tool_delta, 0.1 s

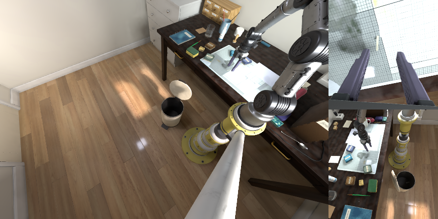R 507 597 658, 0 100 0, 23 0 -97, 46. Camera 1386, 0 89 45, 100 0 0

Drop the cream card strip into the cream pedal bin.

R500500500500500500469
